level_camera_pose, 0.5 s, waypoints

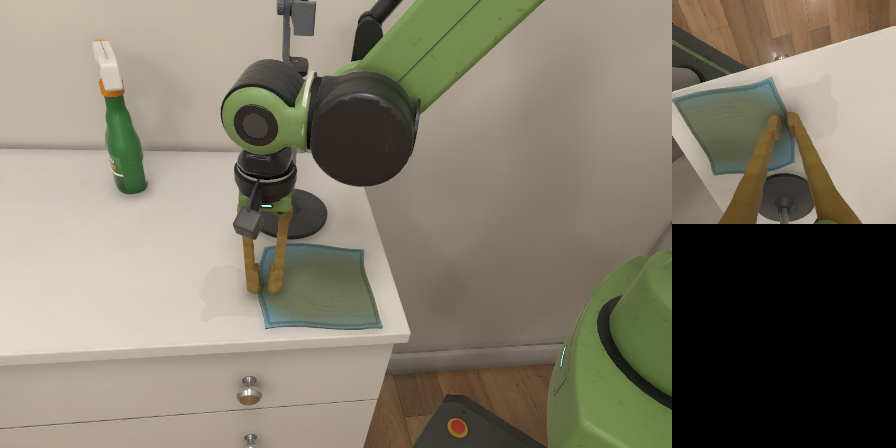R -49 473 448, 0 100 0, -100 0 -9, 9. Camera 491, 7 63 77, 99 -10 0
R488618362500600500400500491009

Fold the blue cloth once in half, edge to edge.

R488618362500600500400500491000
